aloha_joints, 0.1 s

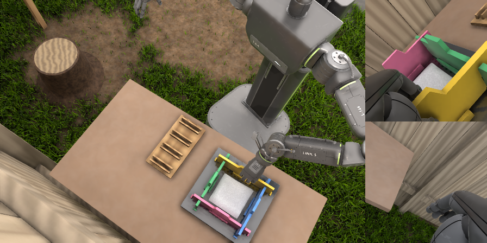R joints -61 70 89 126 87 -81 16, 354 -445 289, 0 0 -100, 100 0 0, 81, tips 13 -10 103, 18 89 104, 3 90 105, -11 90 102, -24 88 86. L joints 100 71 -124 127 38 -57 85, 461 273 86, 0 -4 -100, -99 -13 1, 4, tips 13 -28 105, 18 -46 105, 4 -44 105, -11 -43 102, -22 -42 91. Torso joints 710. Base. Camera 826 333 1249, -25 -30 -92, -77 63 0
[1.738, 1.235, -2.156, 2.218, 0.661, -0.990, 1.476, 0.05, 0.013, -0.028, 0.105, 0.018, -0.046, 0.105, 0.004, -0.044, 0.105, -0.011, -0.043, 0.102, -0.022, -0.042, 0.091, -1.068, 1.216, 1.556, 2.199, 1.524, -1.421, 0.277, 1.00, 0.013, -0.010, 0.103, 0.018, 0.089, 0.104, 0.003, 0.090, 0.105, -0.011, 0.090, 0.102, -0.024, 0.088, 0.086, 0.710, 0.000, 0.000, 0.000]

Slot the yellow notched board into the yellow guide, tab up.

[1.713, 1.227, -2.159, 2.205, 0.633, -0.977, 1.495, 0.00, 0.010, -0.041, 0.101, 0.017, -0.041, 0.104, 0.003, -0.037, 0.102, -0.011, -0.042, 0.102, -0.023, -0.043, 0.091, -1.068, 1.215, 1.556, 2.200, 1.524, -1.421, 0.277, 1.00, 0.013, -0.010, 0.103, 0.018, 0.089, 0.104, 0.003, 0.090, 0.105, -0.011, 0.090, 0.102, -0.024, 0.088, 0.086, 0.710, 0.000, 0.000, 0.000]
